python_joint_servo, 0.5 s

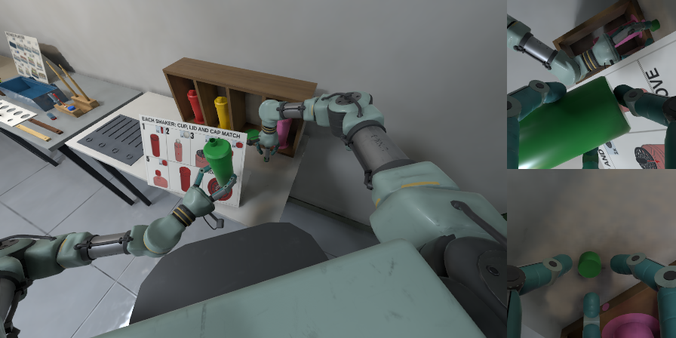R joints 85 24 -114 60 120 -77 75, 613 -224 838, 0 0 -100, 94 -33 0, 44, tips 0 -30 147, 26 15 146, -26 15 147. L joints 54 43 -101 130 -40 -49 116, 424 -15 994, 62 -79 -1, -3 -1 -100, 56, tips 0 32 145, 32 -18 146, -34 -21 146. Torso joints 410. Base. Head -15 52. Camera 99 -20 1438, 59 -16 -79, -26 -97 0
right.servo_j([1.475, 0.427, -1.983, 1.043, 2.103, -1.336, 1.314])
right.gripper.move(0.044)
right.move_thumb(0.000, -0.030, 0.147)
right.move_index(0.026, 0.015, 0.146)
right.move_middle(-0.026, 0.015, 0.147)
left.servo_j([0.935, 0.750, -1.768, 2.270, -0.699, -0.852, 2.026])
left.gripper.move(0.056)
left.move_thumb(0.000, 0.032, 0.145)
left.move_index(0.032, -0.018, 0.146)
left.move_middle(-0.034, -0.021, 0.146)
torso.move(0.410)
base.move(0.000, 0.000, 0.000)
head.move(-0.262, 0.909)

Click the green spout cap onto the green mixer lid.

right.servo_j([1.449, 0.408, -2.016, 1.007, 2.100, -1.282, 1.279])
left.servo_j([0.937, 0.750, -1.768, 2.273, -0.696, -0.853, 2.024])
left.gripper.move(0.041)
left.move_thumb(-0.001, 0.021, 0.141)
left.move_index(-0.002, -0.012, 0.133)
left.move_middle(0.003, -0.005, 0.129)
